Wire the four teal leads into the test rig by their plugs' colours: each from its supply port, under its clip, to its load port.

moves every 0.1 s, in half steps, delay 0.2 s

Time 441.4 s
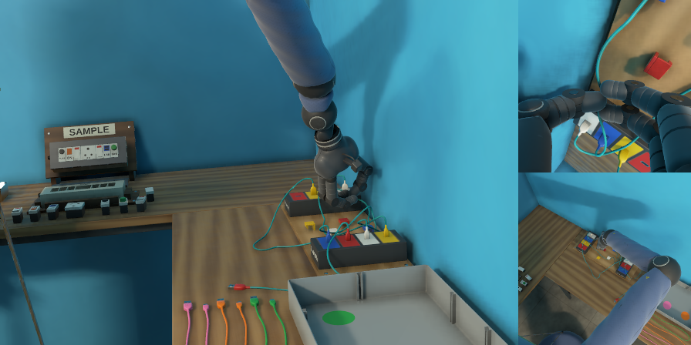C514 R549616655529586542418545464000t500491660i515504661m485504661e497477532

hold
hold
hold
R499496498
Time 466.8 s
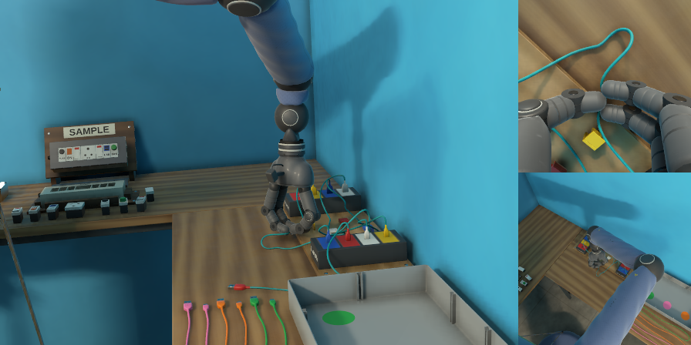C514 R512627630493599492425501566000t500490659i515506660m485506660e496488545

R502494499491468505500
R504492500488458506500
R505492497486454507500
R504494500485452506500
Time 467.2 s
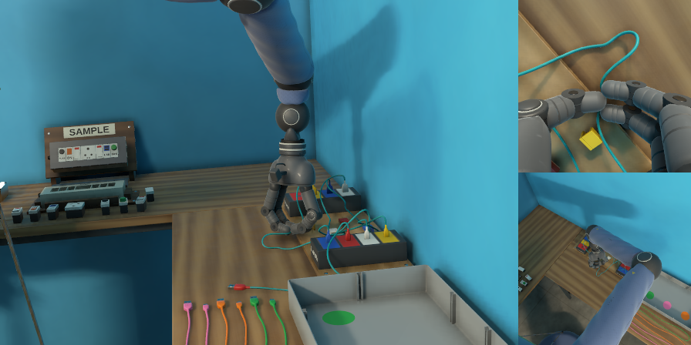C514 R512627630493599488417501556000t500490659i515506660m485506660e496486550

R504496498484452504500e492484576
R504494500483452502500
R504494500485454501500
R504498500485454501500
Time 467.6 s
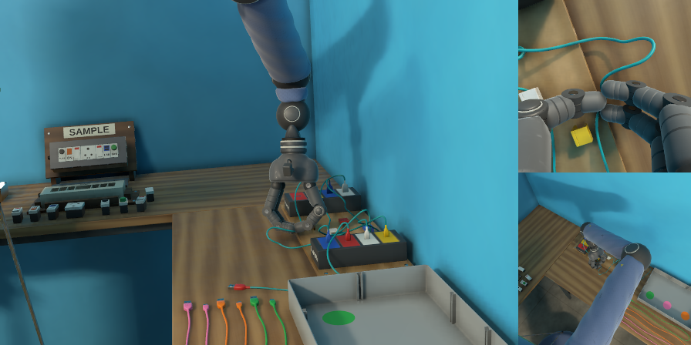C514 R514626629495597475403501524000t500490659i515506660m485506660e495482563

R504500500484454499500
R504498500486456498500
R503498501490468498500
R501498502493480499500
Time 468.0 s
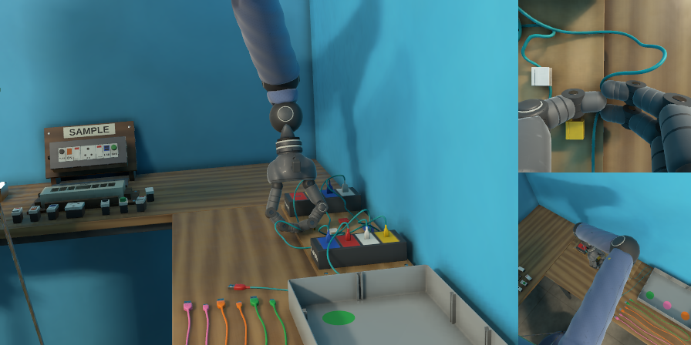C514 R516626628504593465401501489000t500490659i515506660m485506660e492479575

R500498500496490500500
hold
hold
R496498502
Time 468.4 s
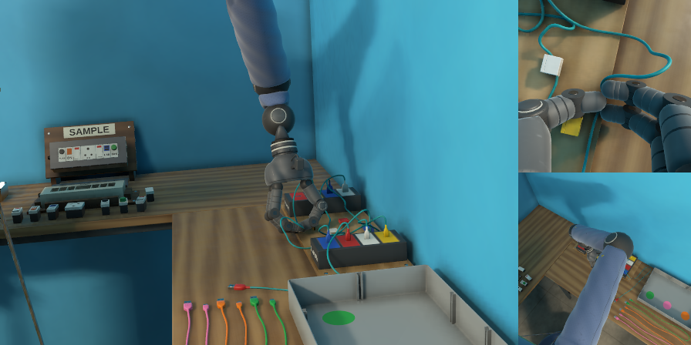C514 R517626628511591461404500472000t500490659i515506660m485506660e491477580

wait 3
R503498501
R507498501
R513498503500502500500
R518498504500504500500
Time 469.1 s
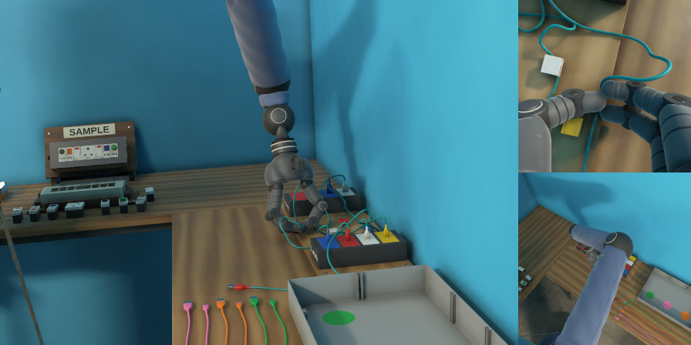C514 R517626628511591461404500472000t500490659i515506660m485506660e491477580

R522496504e495504512
R520496503499502498500
R515496503499502498500
R508498503
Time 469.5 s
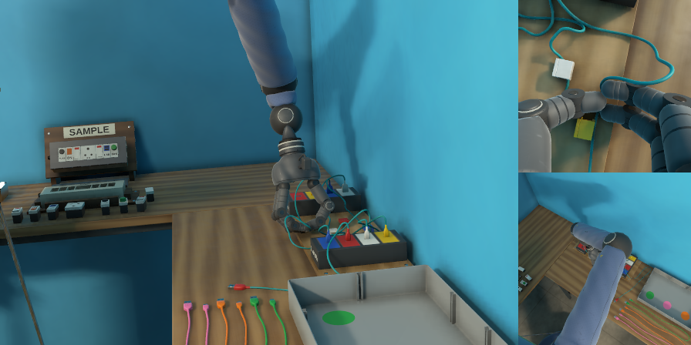C514 R521626629510591461404499474000t500490659i515506660m485506660e491478581

R503496501502502499500
hold
hold
hold
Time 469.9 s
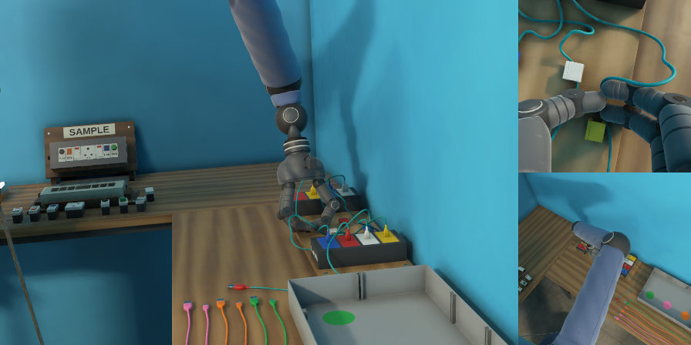C514 R523626629510591460403500475000t500490659i515506660m485506660e490478582

R499498503
hold
hold
R501496502500498500500
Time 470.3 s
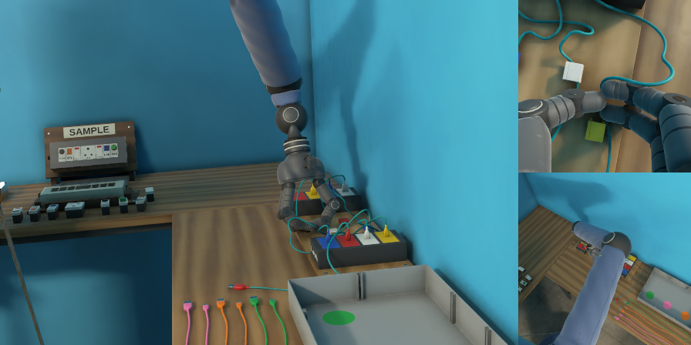C514 R523626629510591461403500475000t500490659i515506660m485506660e491478582

R505496502500496500500
R510496502500494500500
R510498502499494498500
R510498502499494498500
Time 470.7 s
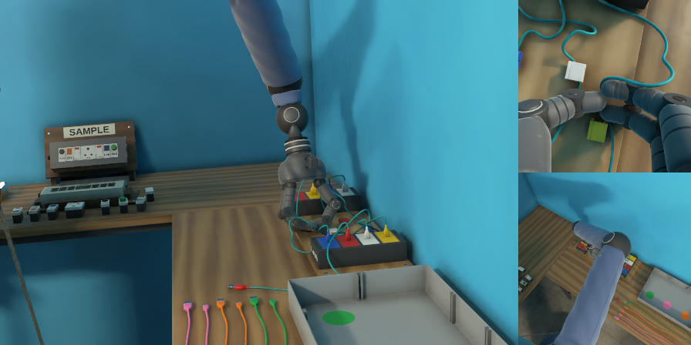C514 R524626629510591461403500474000t500490659i515506660m485506660e490478582

R507498501500494500500
R505496502500496500500
hold
hold
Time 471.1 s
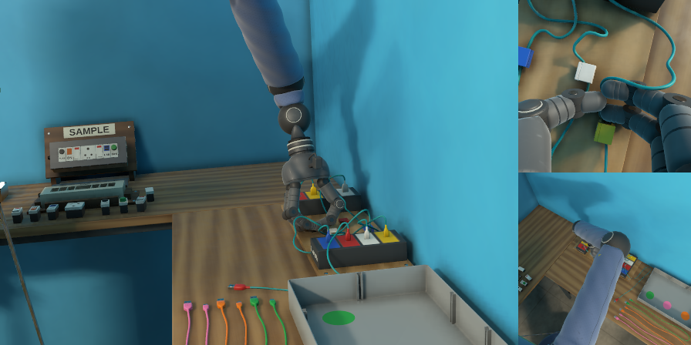C514 R527626629512591461405500470000t500490659i515506660m485506660e490478583

hold
R496490497504502498500
R494484492512510496500
R488482481521524498500
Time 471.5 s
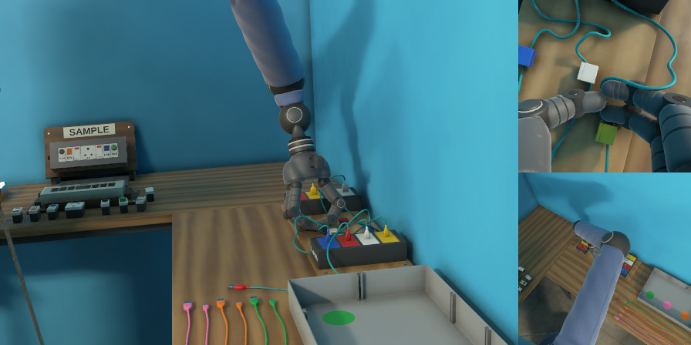C514 R527626630513591462405500469000t500490659i515506660m485506660e490478583

R482484473527538500500
R480490474528546502500
R477496482526550502500
R476500492523552502500e508522415
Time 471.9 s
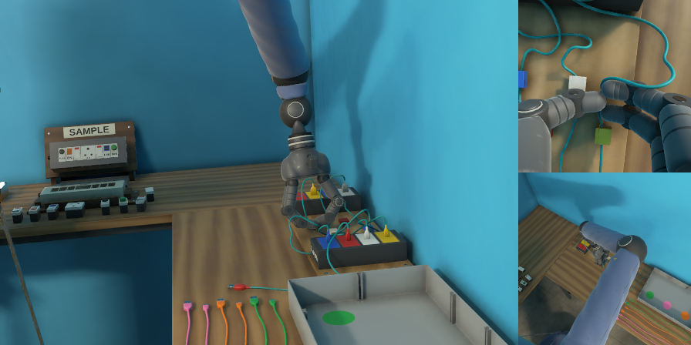C514 R525623626508596474401505489000t500490659i515506660m485506660e495475567

R472502498519554502500e504526433
R470504502514554502500
R472504503512554501500
R475502508511554499500
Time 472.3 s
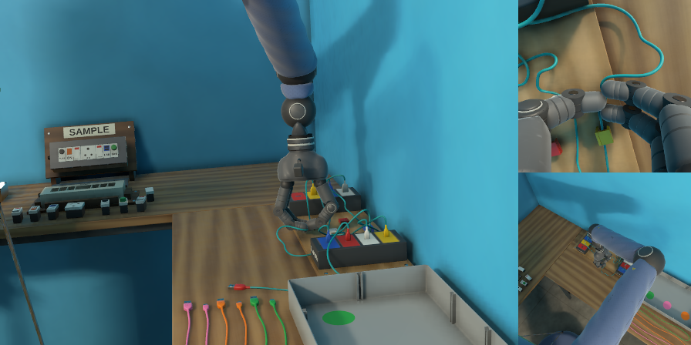C514 R520624624500599487404503528000t500490659i515506660m485506660e497478549

R474502511510556497500
R474502515509556495500
R474502520507554496500e495528482
R477500525504552495500
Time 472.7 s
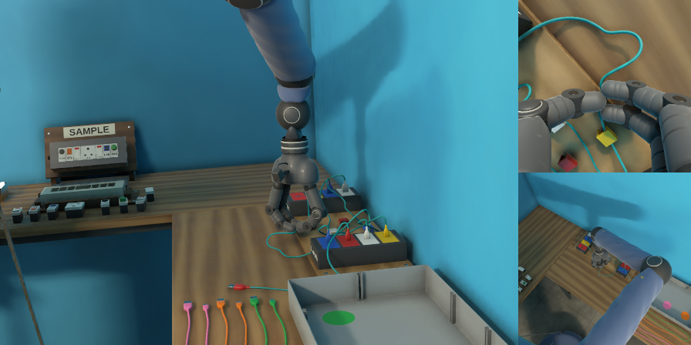C514 R515625626498600495423501564000t500490659i515506660m485506660e496485538

R478498527504550495500
R483500520503538496500
R490498512504524498500
R492498506502510499500
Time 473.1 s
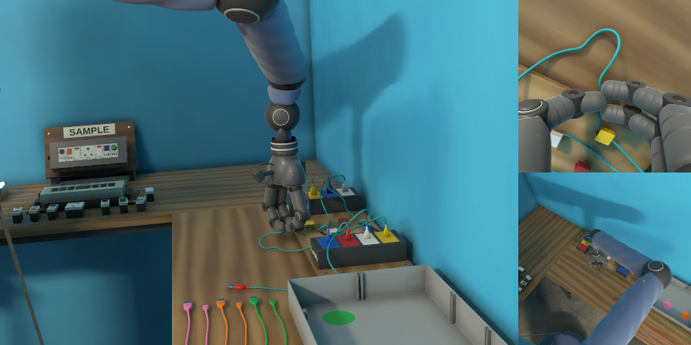C514 R511625631499600499449501586000t500490659i515505660m485506660e495490536

hold
R496498502500500500500
hold
R496498502500502500500
R496496506500506500500
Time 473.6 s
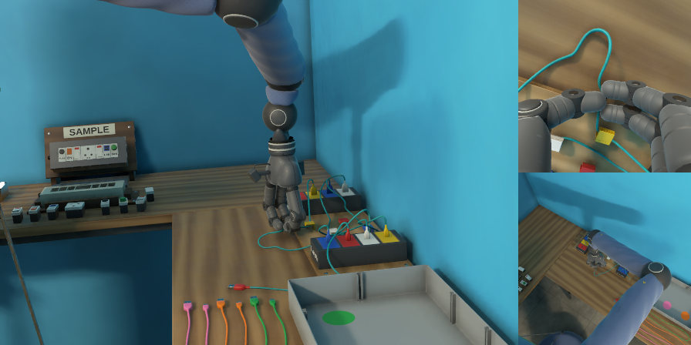C514 R510625632500600500459500591000t500490659i515505660m485506660e495492535

R497496508500512500500
R497496513499520498500
R497498515499528498500
R497498517500530500500
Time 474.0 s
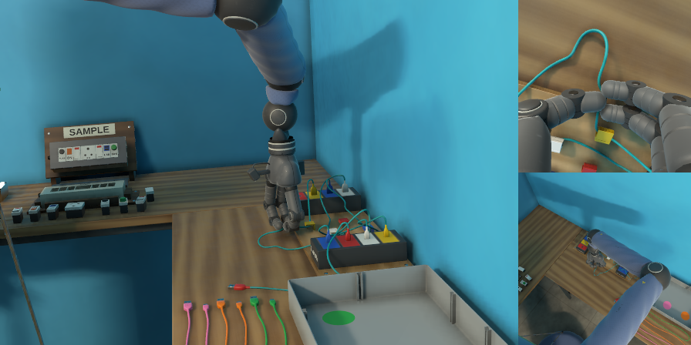C514 R510625633500600500465500594000t500490659i515505660m485506660e495493536

R497498517500528500500
R496498513500520500500
R496498509499512498500e499500507
R498496505499506498500
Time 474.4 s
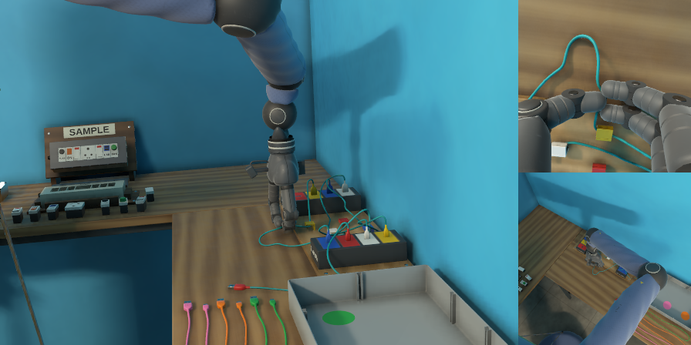C514 R509625636500600500485500599000t500490659i515505660m485506660e494496538

R497496504500502500500
hold
hold
R498498496500494500500
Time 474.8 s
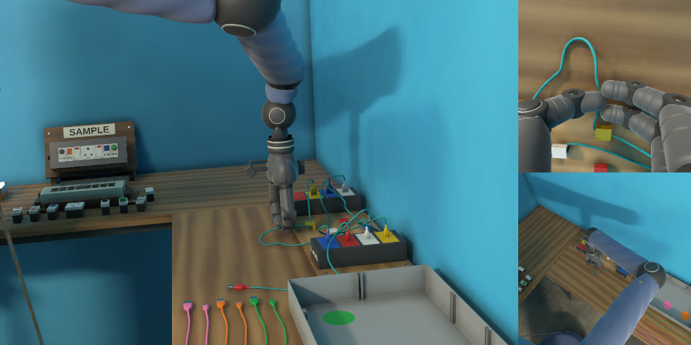C514 R509625637500600500489500599000t500490659i515505660m485506660e494495539

R500498491500484500500
R503498487500474500500
R503500485500466500500
R503500483500464500500
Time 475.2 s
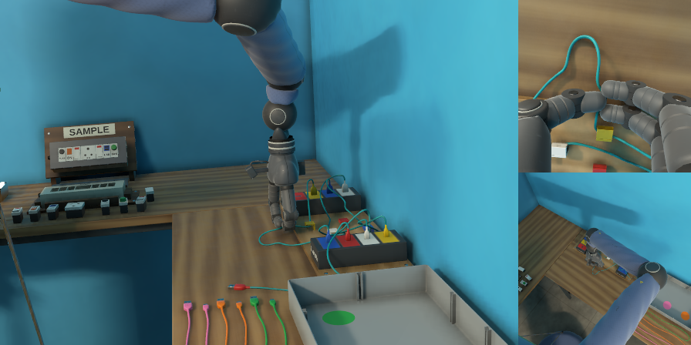C514 R510625636500600500481500598000t500490659i515505660m485506660e494495538

R503498483500466500500
R502498486500474500500
R501498493500484500500
R499498498499492498500
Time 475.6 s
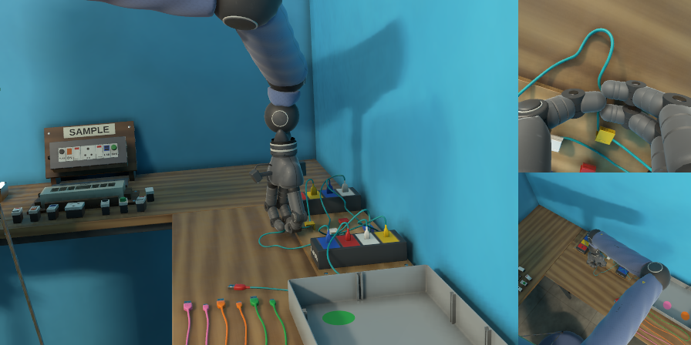C514 R511626632500600500457500590000t500490659i515505660m485506660e495493536

hold
R498498501500500500500
hold
R497498499
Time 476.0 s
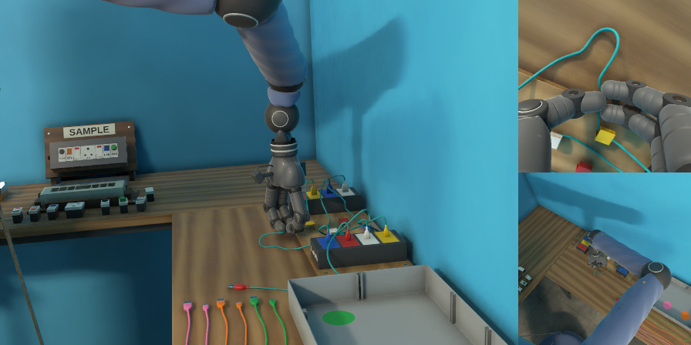C514 R511626631500600500452500588000t500490659i515505660m485506660e495492535

Rt500500499i500501499m500501499
Rt500495500i500508500m500508500
Rt500491500i500512500m500512500
Rt500490501i500511501m500511501
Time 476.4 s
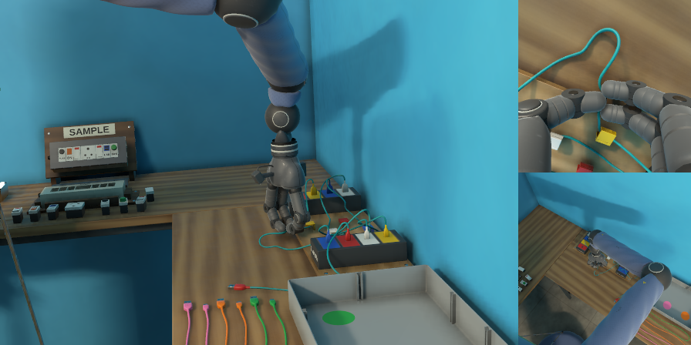C514 R511626631500600500452500588000t500490658i515506660m485506660e495492535

Rt500494500
Ri500503500
Rm500501500
hold
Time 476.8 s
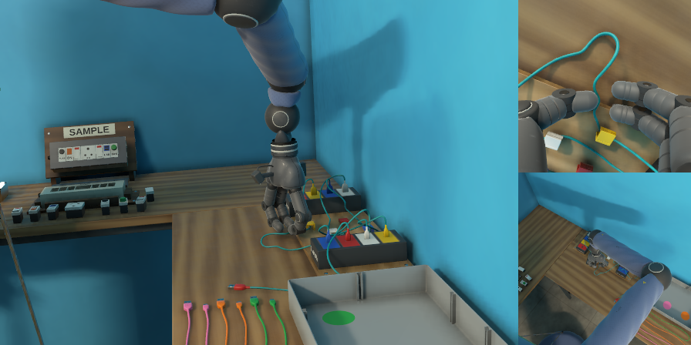C514 R511626631500600500453500588015t500480659i515518660m485518660e495492535

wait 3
R498496501
R498490501
R496480502
R493466499e504480494
R489454497e505472493
R482438491e505468484
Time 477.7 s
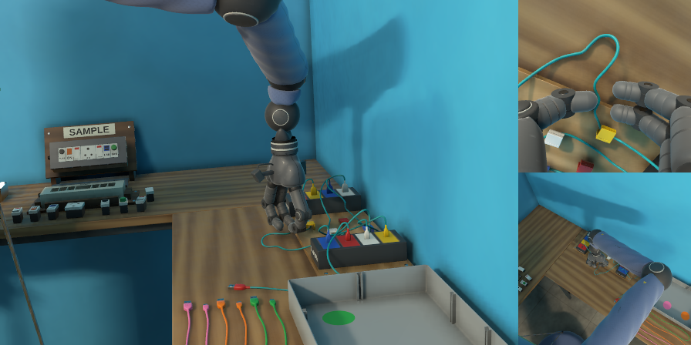C514 R511625631500600500453500588016t500480658i515518660m485518660e495491535

R475430486e504462473
R471430483
R471438483
R478464489
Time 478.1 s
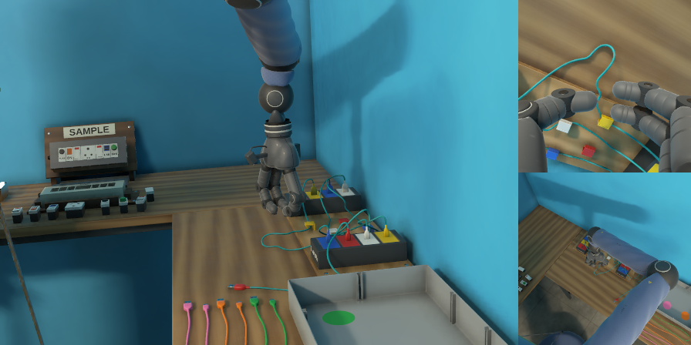C514 R508613629500600500453500588016t500480658i515518660m485518660e496483530

hold
hold
hold
R496480497500484500500
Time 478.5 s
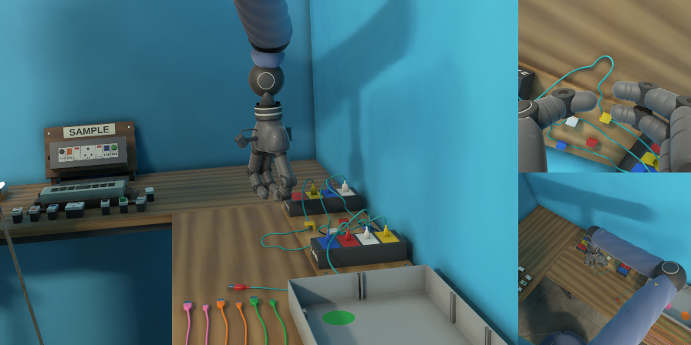C514 R504605626500600500453500588016t500480658i515518660m485518660e496479526

R494464488500464500500
R484464463500442500500
R474474437498426501500e496458444
R470484419498416501500
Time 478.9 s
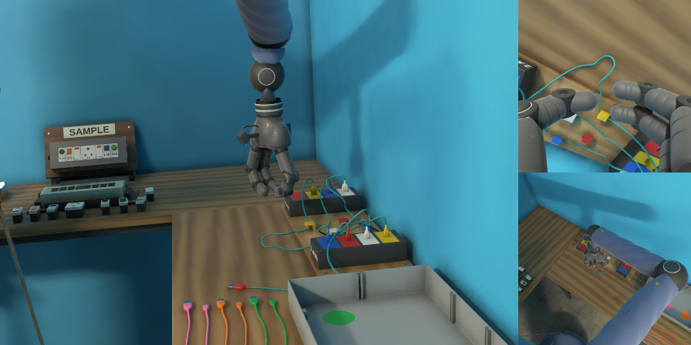C514 R504601625500600500442500581016t500480658i515518660m485518660e496476525

R470492419500414500500
R469498417498414501500
R469498417498414501500
R467498418498414501500e481472429
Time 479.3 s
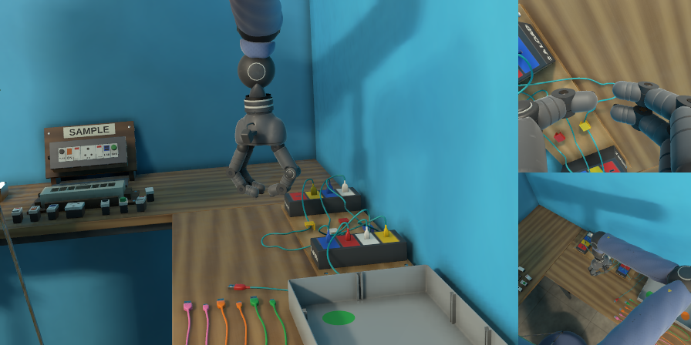C514 R498598610501600500407501536016t500480658i515518660m485518660e495468511

R467502418498416501500
R468508420499416503500
R467520418499414503500
R471530422500414500500e477500438
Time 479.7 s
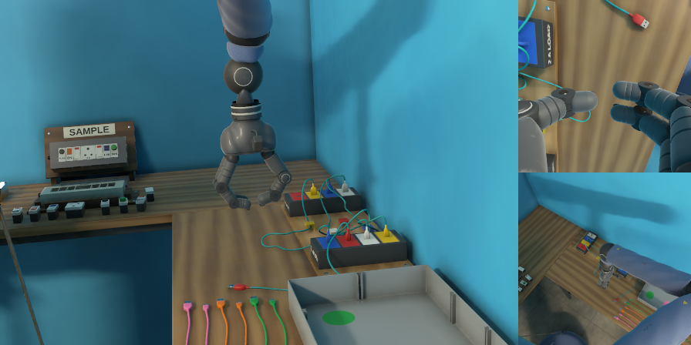C514 R492598592501600500404501474016t500480658i515518660m485518660e491463496

R474542428500414500500e480504447
R475550439498418501500
R477552447498424501500
R484540463500442500500e482532464
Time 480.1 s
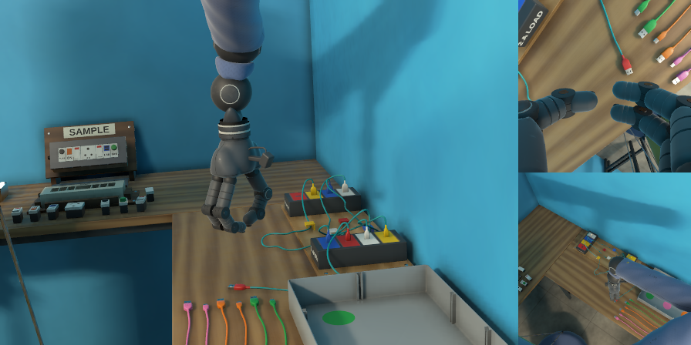C514 R486605575500600500438500422016t500480658i515518660m485518660e486462483

R490528476500462500500e482540464
R493514490500480500500e488530481
Re494516488
hold
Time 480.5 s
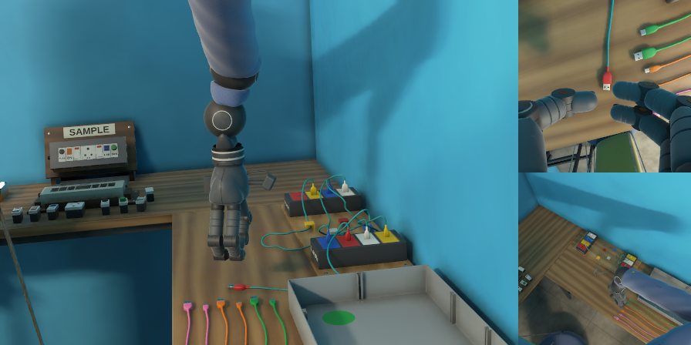C514 R483614566500600500477500403016t500480658i515518660m485518660e483468476

hold
hold
hold
R516514496496502500500
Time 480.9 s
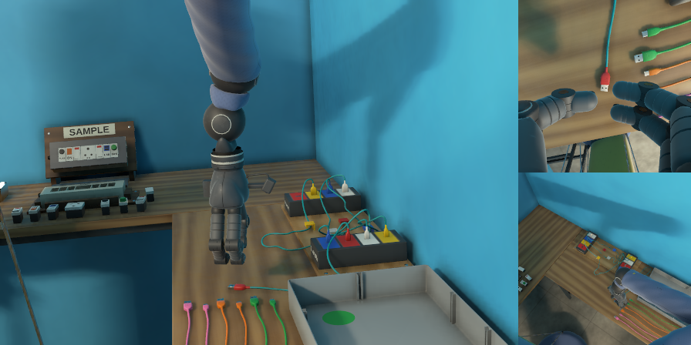C514 R483615566500600500480500402016t500480658i515518660m485518660e482470475

R534532492491504500500
R541542492490506503500
R538542494492504502500
R521540496496502500500
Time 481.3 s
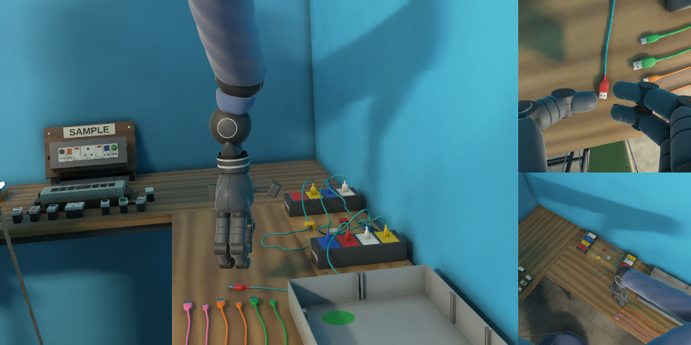C514 R486619565499600497479497402016t500480658i515518660m485518660e483472478

R505536497
R497528499499500498500
R498518501e503510510
R499508503
